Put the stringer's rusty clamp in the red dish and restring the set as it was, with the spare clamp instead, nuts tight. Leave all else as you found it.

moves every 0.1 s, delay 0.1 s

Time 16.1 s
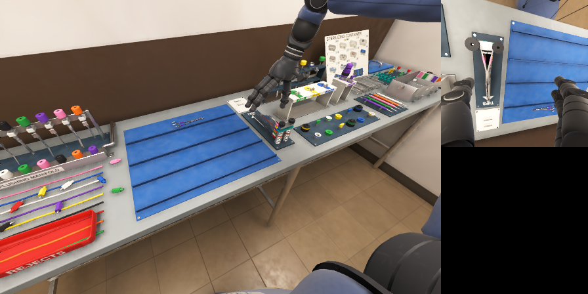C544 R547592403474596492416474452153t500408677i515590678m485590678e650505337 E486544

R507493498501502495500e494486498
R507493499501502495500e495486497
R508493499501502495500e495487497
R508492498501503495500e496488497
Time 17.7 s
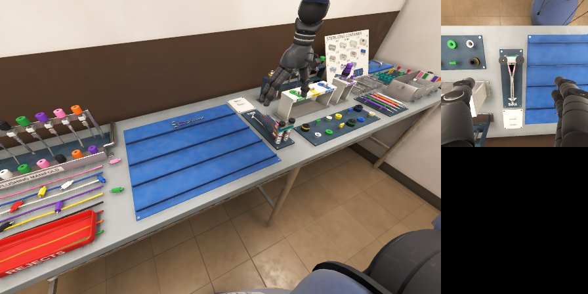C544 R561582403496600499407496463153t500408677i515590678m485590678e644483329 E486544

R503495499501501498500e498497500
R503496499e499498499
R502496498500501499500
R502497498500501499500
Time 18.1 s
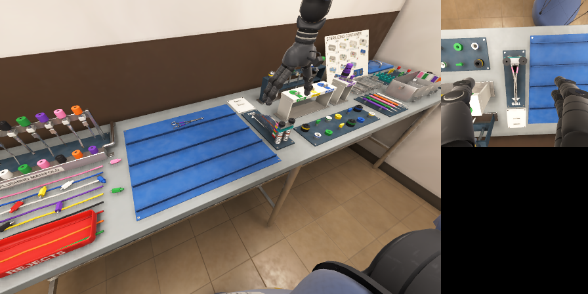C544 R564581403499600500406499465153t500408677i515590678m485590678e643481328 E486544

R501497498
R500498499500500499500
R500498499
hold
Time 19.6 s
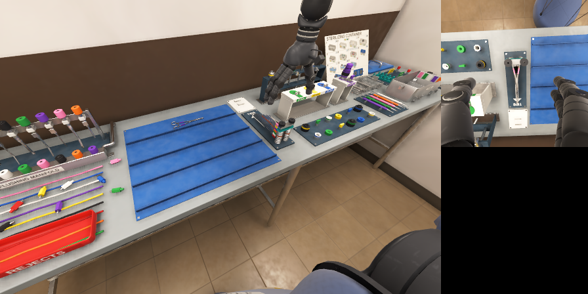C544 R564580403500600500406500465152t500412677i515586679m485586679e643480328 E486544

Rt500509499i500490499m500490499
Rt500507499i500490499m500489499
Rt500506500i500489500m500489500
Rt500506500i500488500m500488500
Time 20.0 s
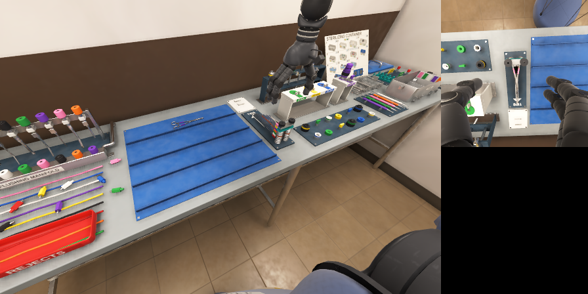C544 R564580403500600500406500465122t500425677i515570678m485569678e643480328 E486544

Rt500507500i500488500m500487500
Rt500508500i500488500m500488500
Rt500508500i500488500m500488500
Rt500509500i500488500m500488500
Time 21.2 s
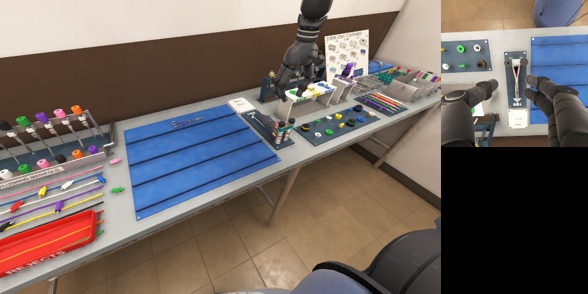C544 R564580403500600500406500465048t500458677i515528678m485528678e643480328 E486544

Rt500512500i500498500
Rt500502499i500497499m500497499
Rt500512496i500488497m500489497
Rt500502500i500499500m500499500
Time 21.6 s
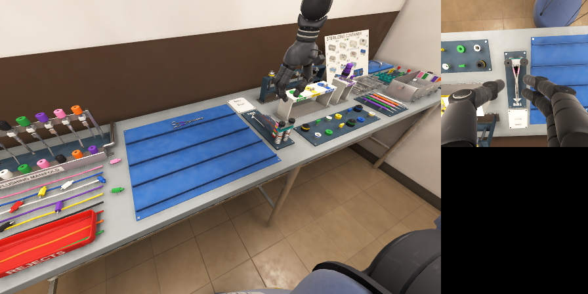C544 R564580403500600500406500465035t500468676i515525678m485525678e643480328 E486544

Rt500514497i500492498m500492498
Rt500499502i500505502m500505502
hold
R499500498
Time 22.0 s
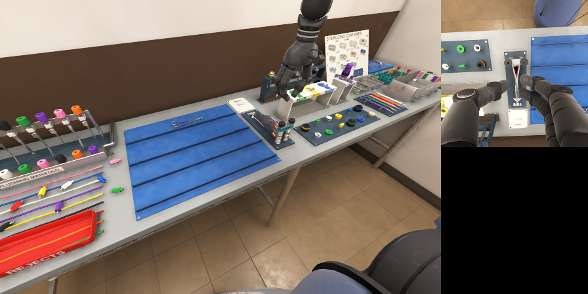C544 R564580403500600500406500465022t500477675i515521677m485521677e643480328 E486544

R499504498i500503500
R499511499m500501500
R499519499e502509505
R499522499e503510505
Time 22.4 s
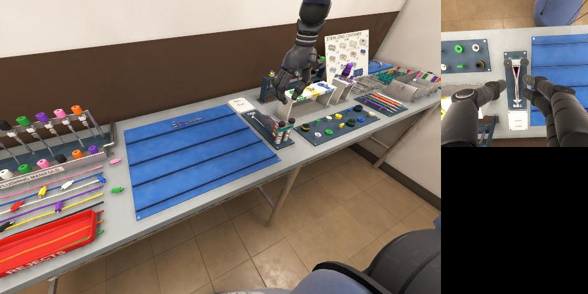C544 R564586403500600499406500465030t500473677i515526678m485525678e643482329 E486544

R499519499e504511506
R499515498e504510505
R499509498e503507503
R499504499
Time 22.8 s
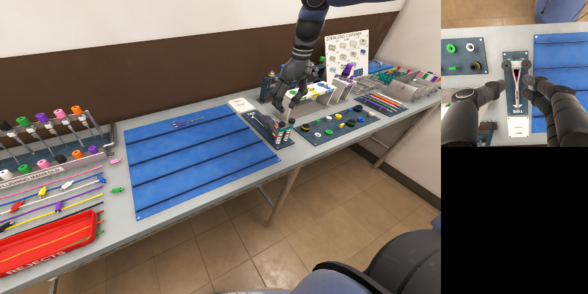C544 R564593402500600499406500465030t500473677i515526678m485525678e643485331 E486544

hold
hold
hold
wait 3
R501499497500512500500
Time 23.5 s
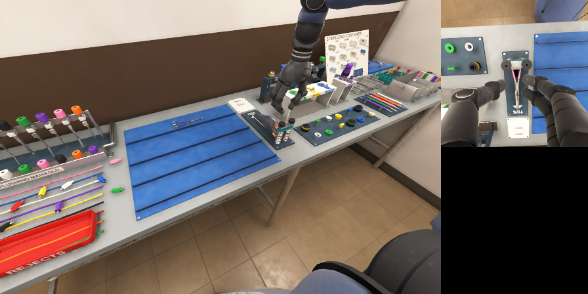C544 R564594403500600500406500465030t500473677i515526678m485525678e644485331 E486544

R503500496500526500500
R505501495500535500500e508509498
R505501494500541500500e508508497
R505500494501544500500e509510497
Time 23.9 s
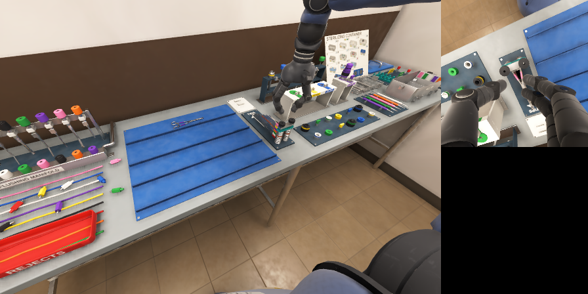C544 R566595401500600500400500507030t500473677i515526678m485525678e646488331 E486544

R505500494500545500500e509511498
R505501494500545500500e509511498
R505501495500544500500e509511498
R505500495500544500500e509510498
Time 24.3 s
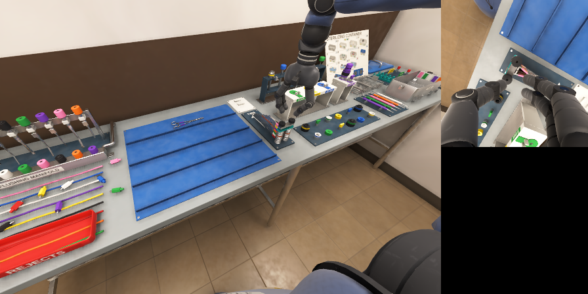C544 R569595399500600500434500575030t500473677i515526678m485525678e650492329 E486544

R505500494500544500500e509510497
R505501494500543500500e508510497
R505501495500540500500e507509497
R504499496500531500500e506507498
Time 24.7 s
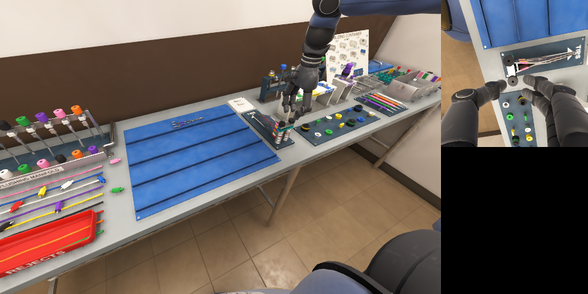C544 R572596397500600500493500600030t500473677i515526678m485525678e653495328 E486544

R502499497500520500500e504505499
R500499498500509500500
hold
hold
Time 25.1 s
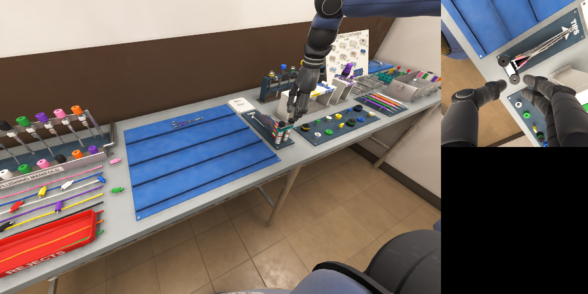C544 R572597397500600500512500599030t500473677i515526678m485525678e654496327 E486544

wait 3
Rt500505500i500495500m500494500
hold
Rt500505500
Rt500505500i500495500m500495500
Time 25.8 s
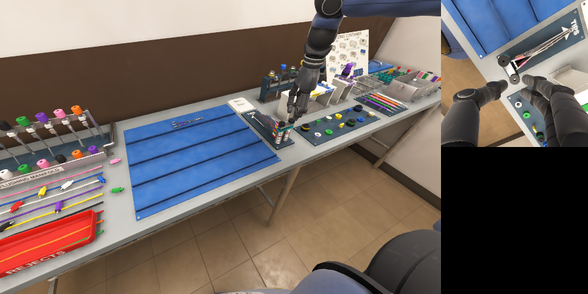C544 R572597397500600500512500599023t500476677i515523678m485521678e654496327 E486544

R499498498i500495500
Rt500509497i500493498m500492497
Rt500501500i500498500m500499500
hold
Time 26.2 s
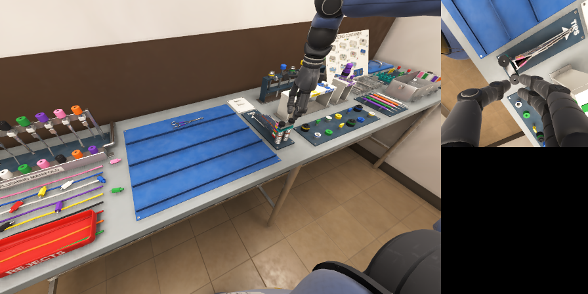C544 R572597397500600500512500599012t500482676i515517678m485516678e654496327 E486544

R499499500
R498501500
R498502500
R498502501
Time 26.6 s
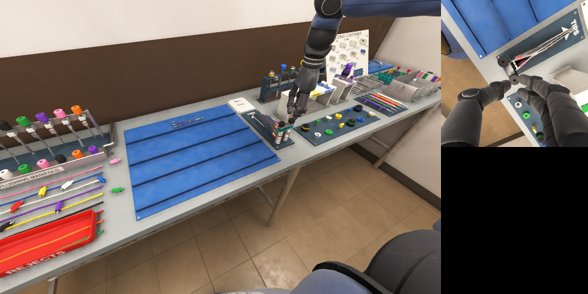C544 R572597397500600500512500599012t500482676i515517678m485516678e654496328 E486544

R499503501
R499503500
R499503499
R499503498
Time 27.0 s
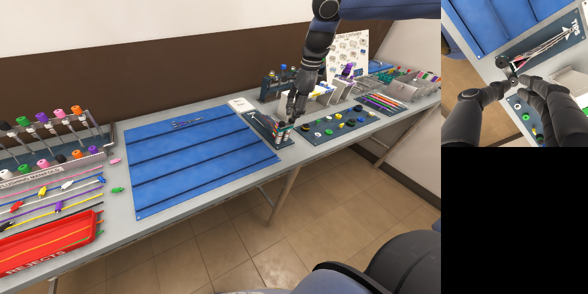C544 R572599398500600500512500599012t500482676i515517678m485516678e654497329 E486544

R499503498
R499503499
R499503499
R499502499
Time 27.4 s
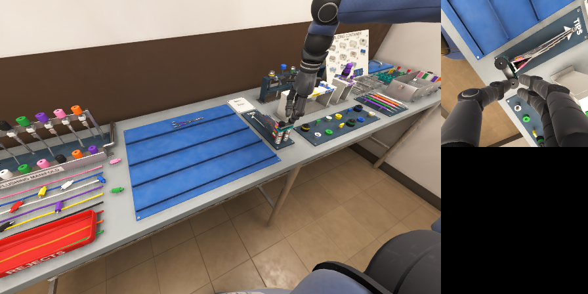C544 R572601398500600500512500599012t500482676i515517678m485516678e654498329 E486544

R499498499
hold
hold
hold
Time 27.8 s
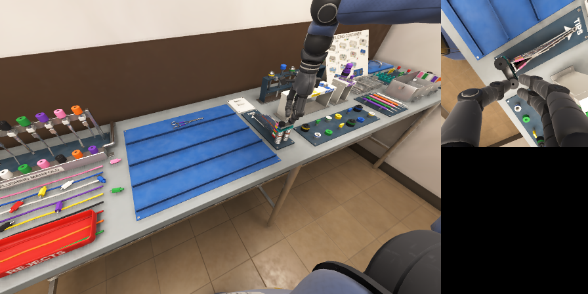C544 R572601398500600500512500599012t500482676i515517678m485516678e654498329 E486544

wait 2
R500499498t500495501i500504500m500505500
Rt500491500i500507500m500507500
Rt500491500
R499498499
Rt500499500
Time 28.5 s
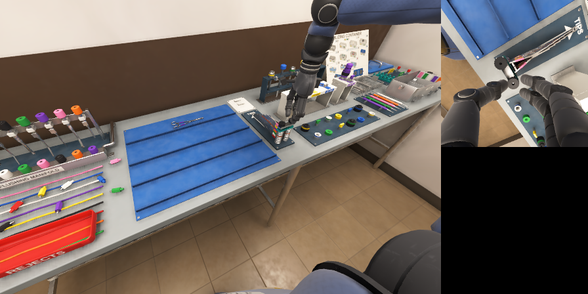C544 R572601398500600500512500599025t500474677i515522678m485522678e654498329 E486544

R499501497t500502500
R500503496
R500504497
R500504498
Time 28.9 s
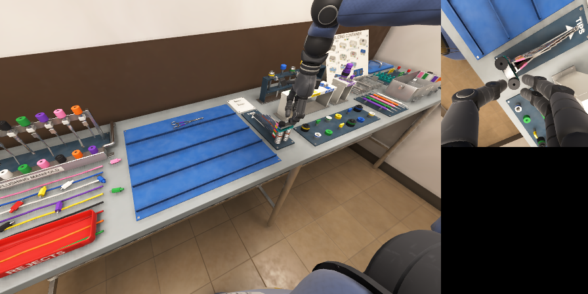C544 R572602397500600500512500599027t500474677i515523678m485523678e654499329 E486544

hold
R499500498
hold
hold
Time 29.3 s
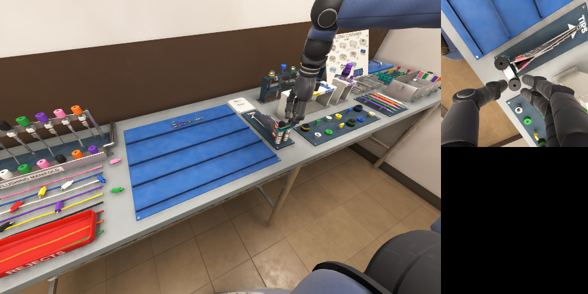C544 R572604397500600500512500599026t500475677i515523678m485523678e655500329 E486544

R499498499499499500500t500504500i500496500m500495500
R499498500t500505500i500495500
R498498500500498500500t500505500m500494500
R499498499500497500500t500499500i500495500m500494500
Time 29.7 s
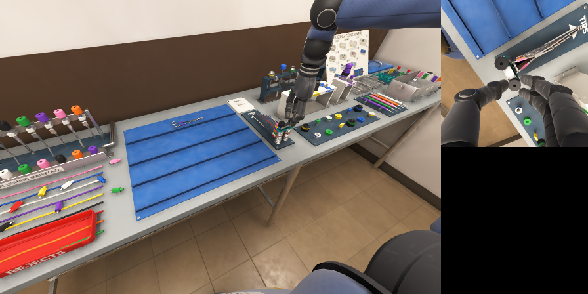C544 R572604397500600499510501600019t500477677i515519678m485519678e654500330 E486544

R499498499500498500500i500495500m500494500
R499498499500498500500i500495500m500494499
R499498499500498500500i500495500m500499500
R499499499500497500500t500502500i500499500m500498500
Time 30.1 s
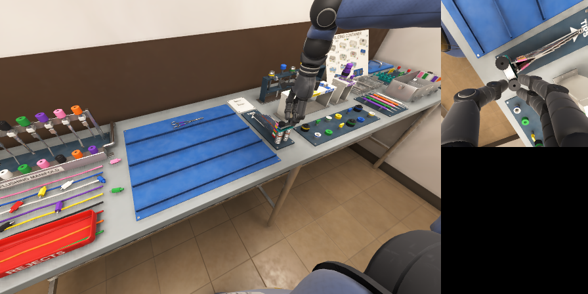C544 R572604397500600499506501600017t500476677i515515678m485514679e654500330 E486544

R499499498501495500500t500508497i500496498m500494497
R499498498501490500500t500513495i500492496m500490496
R499498498500475500500t500513495i500491496m500490496e500498499
R499498499500461500500m500490496
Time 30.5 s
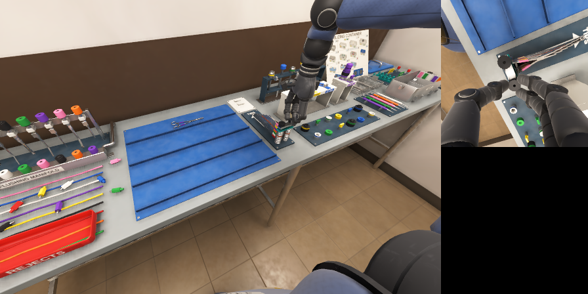C544 R572604397500600500485500599013t500478676i515515678m485513678e654499329 E486544

R499498499500455500500e499496499
R499498499500453500500t500512496i500490496
R499497499500453500500t500514495i500488496m500489496e499497499
R499497498500454500500t500516494i500487495m500487495
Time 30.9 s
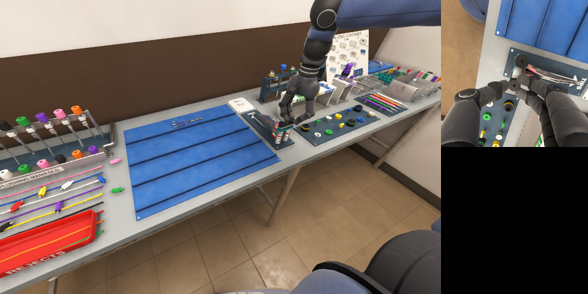C544 R572604397500600499430500572013t500478676i515514678m485512678e654498329 E486544

R499498498500454500500e499497499
R499498499500453500500
R499497498501453500500e499497499
R499498498501454500500
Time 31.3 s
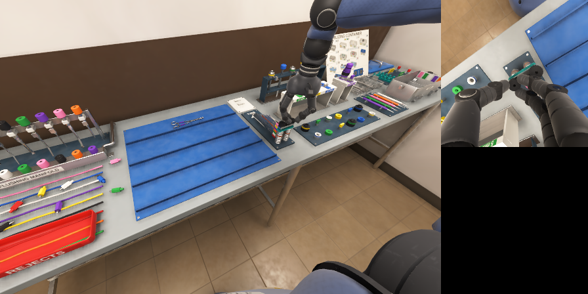C544 R572604397500600499400500508012t500479676i515514678m485512678e653495329 E486544

R500498498500454500500e499496499
R500497499500453500500
R499497498500453500500e498496499
R499498498500454500500
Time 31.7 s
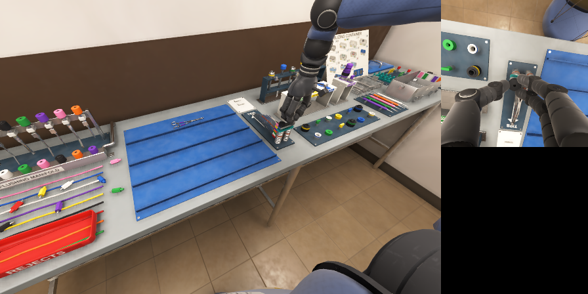C544 R572604397500600499420499440012t500479676i515514678m485512678e652493328 E486544

R500497499501454500500e498496499
R500497499501454500500
R500498498501454500500e498496499
R500498499500453500500
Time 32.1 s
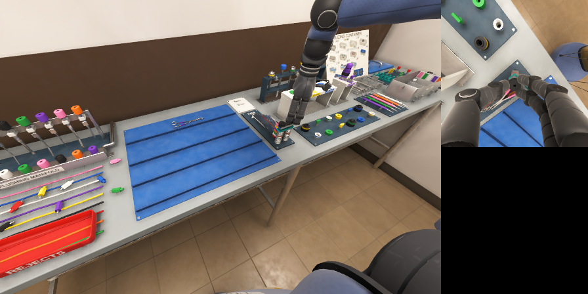C544 R572604397499600500487499401012t500479676i515514678m485512678e651490327 E486544

R500497499500453500500
R500497499501454500500e497495499
R500498499501454500500
R500497499501454500500
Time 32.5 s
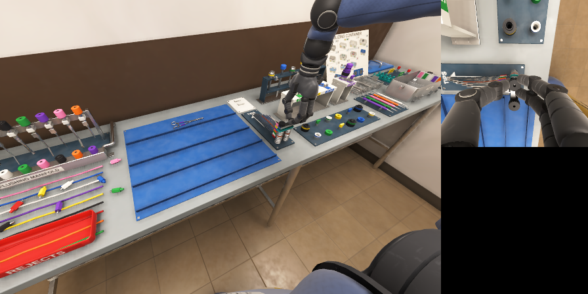C544 R572604397500600499556500417012t500479676i515514678m485512678e650488326 E486544

R500497499501454500500
R500498499500454500500
R500497499500453500500
R500497500501453500500
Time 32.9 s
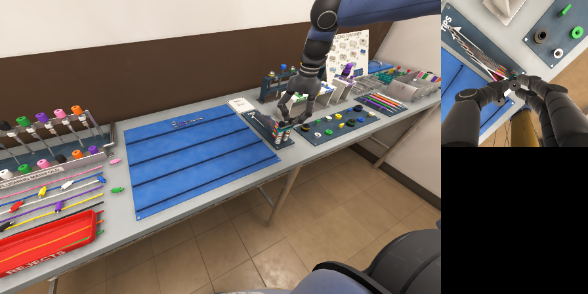C544 R572604397500600499597500474012t500479676i515514678m485512678e649486326 E486544

R500498499501454500500e501503501
R499497499501454500500
R499497500500454500500
R499497500500453500500e501503501
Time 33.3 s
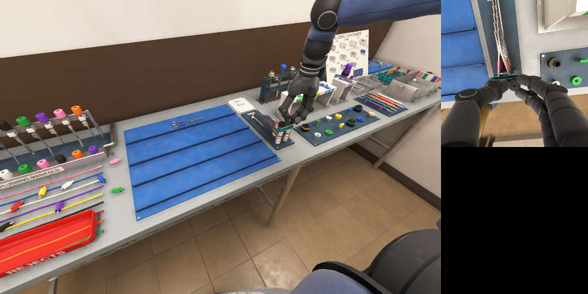C544 R572604397500600499593500536012t500479676i515514678m485512678e649486326 E486544

R499497499500455500500
R499497499501470500500
R499497499501488500500
hold
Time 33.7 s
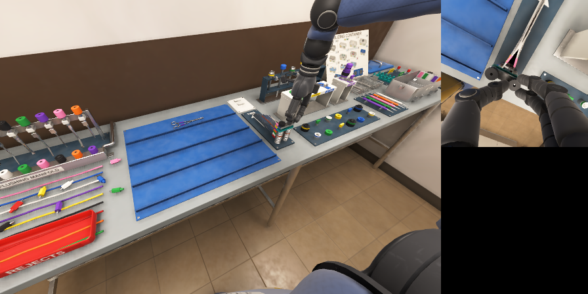C544 R572604397500600500561500579012t500479676i515514678m485512678e649486326 E486544

Rt500512496i500490496m500491496
Rt500509497i500492497m500493497
R499498499500501500500t500504499i500497499m500497499e502507503
R499498499500502500500t500500499i500501500m500501500e505512504
R499496499500505500500t500499500i500502500m500501500e506513503
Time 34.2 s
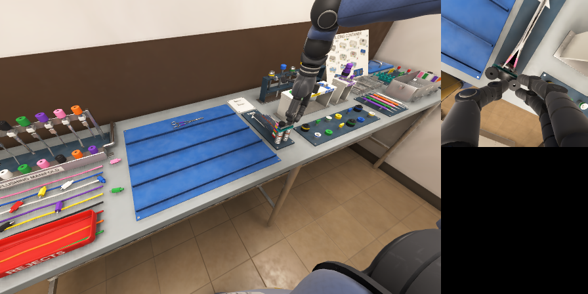C544 R572604397500600500562500579013t500478677i515514678m485513678e649487326 E486544

R499494499500509500500t500498500i500503500m500503500e504511503
R499493499500522500500t500497500i500504500m500503500
R498492499500537500500t500495500i500507500m500510500
R499494498500545500500t500498500m500508500
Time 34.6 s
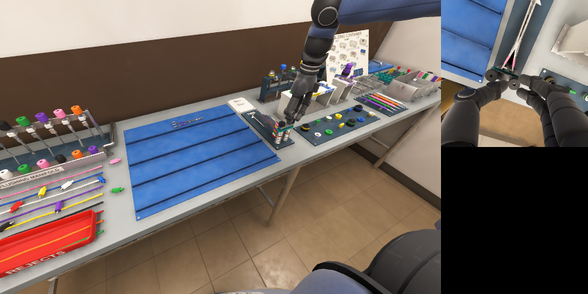C544 R572602397500600500575500566019t500475677i515517678m485516679e651491327 E486544

R499496499500547500500t500501500e502505501
R500498499500547500500t500503500e500504502
R499498499500546499500t500502500
R499499498500546500500e502508503
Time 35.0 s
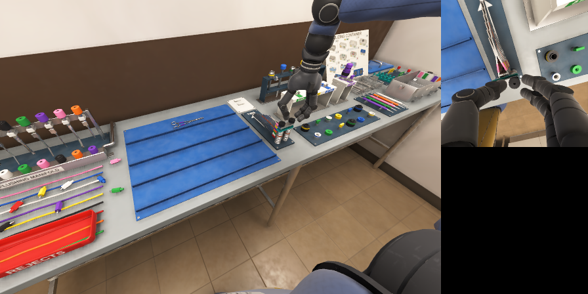C544 R572601397500600500600500492026t500475677i515523678m485523679e652493328 E486544

R499499499500547500500
R499499498500547500500e502507502
R499498498500547500500e501504501
R499498499500546500500e500499499
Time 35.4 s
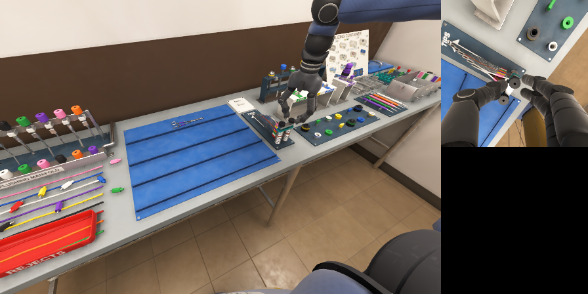C544 R572601397500600500569500428026t500475677i515523678m485523679e653495328 E486544

R500498499500545500500
R499498499500545500500e502504501
R499499499500546500500
R499499498500547500500e502507502
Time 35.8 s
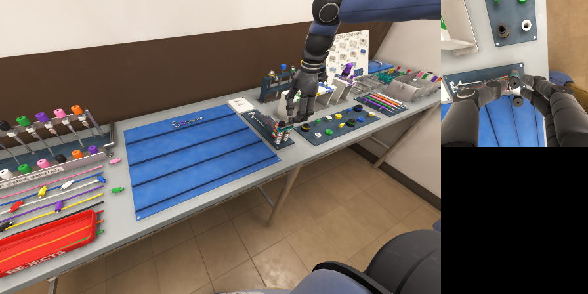C544 R572601397500600500515500401026t500475677i515523678m485523679e653495328 E486544

R500499498500547500500
R499498499500546500500e501505502
R499498499499546500500
R499498499500547500500
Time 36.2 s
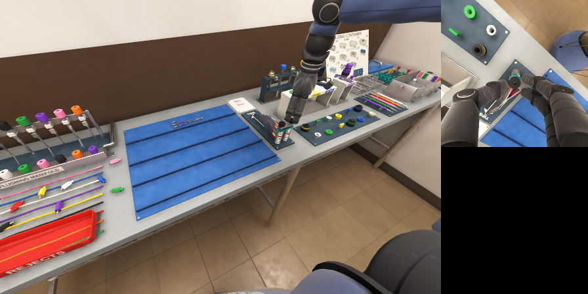C544 R572601397500600500438500421026t500475677i515523678m485523679e654498329 E486544

R499499499500547499500e502505501
R499498498500547500500
R499498498500547500500e502505501
R500499499500546500500
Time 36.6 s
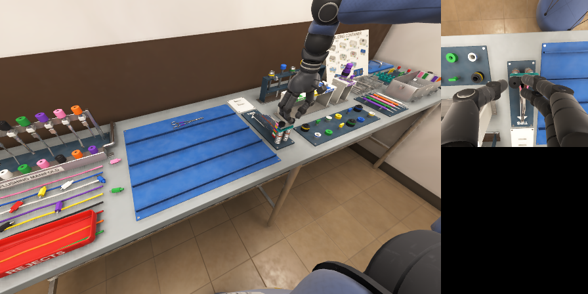C544 R572601397500600500404500474026t500475677i515523678m485523679e654499329 E486544

R499499499500546500500e501506502
R499499499500547500500
R499498499500547500500e501505501
R499498498500547500500
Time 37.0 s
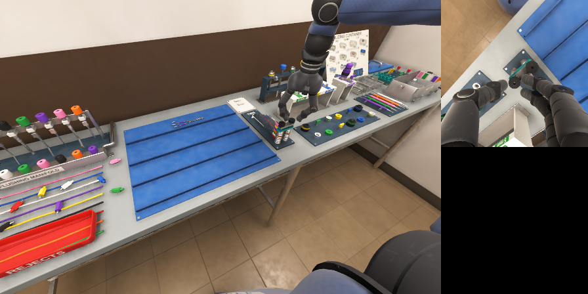C544 R572601397500600500410500544026t500475677i515523678m485523679e655501330 E486544

R499498498500547500500e502505501
R499499499500547500500
R499500499500546500500e501506502
R499502498500546500500
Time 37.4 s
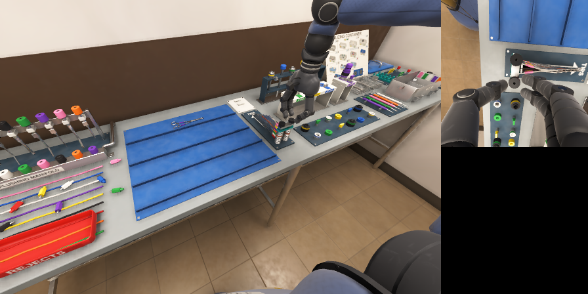C544 R572601397500600500462500593026t500475677i515523678m485523679e655502330 E486544

R499503498500539500500e502506501
R500504499500526500500
R499503499500513500500
R499501499500505500500
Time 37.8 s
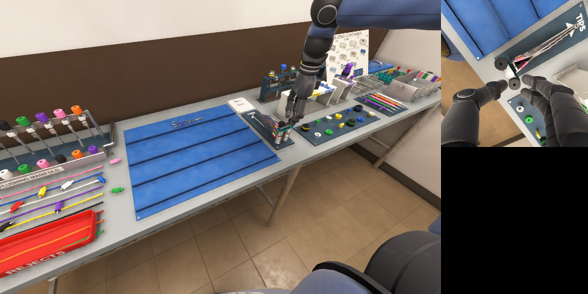C544 R572603397500600499518500598026t500475677i515523678m485523679e655504331 E486544

R499499499
hold
hold
R499499498501499500500t500505500i500495500m500494500
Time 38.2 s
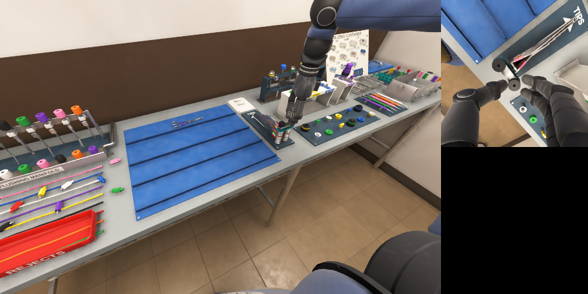C544 R572603397500600499523501597026t500475677i515523678m485523679e655504331 E486544

R499499498501498500500
R499499498500497500500t500505500i500495500m500494500
R499499499500497500500t500499500i500495500m500494500
Ri500495500m500494500
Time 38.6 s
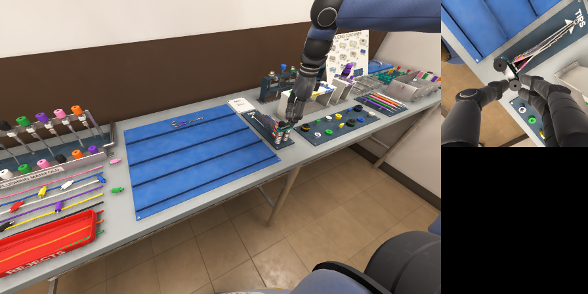C544 R572604397500600500519500598017t500478677i515518678m485517679e656505331 E486544

R499499499500498500500i500495500m500499500
R499499499500495500500i500494500m500500499
R499498498501491500500t500505498i500498499m500495498
R499498498501477500500t500509497i500496497m500493497e501499498
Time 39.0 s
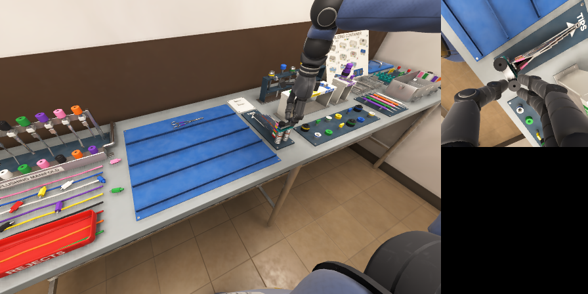C544 R572604397500600500513500599016t500476677i515514679m485516678e656505331 E486544

R499498498500462500500i500495497m500492498
R499498498500455499500e499498500
R499498499500454499500t500508497i500493497m500492497
R499498499500455500500t500509497m500492497e500498499
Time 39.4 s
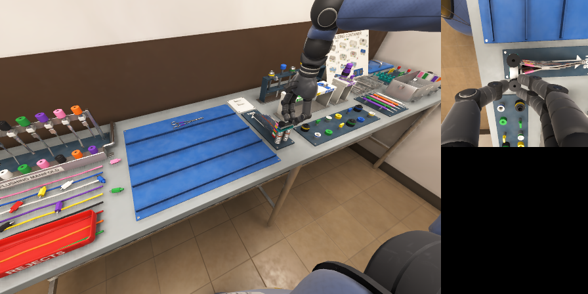C544 R572604397500600500457500590014t500478676i515515678m485514678e656503330 E486544

R499498498500455500500t500510497i500492497
R499497498500454500500e500498499
R499498499500454500500m500492497
R499498498500455500500e500499499
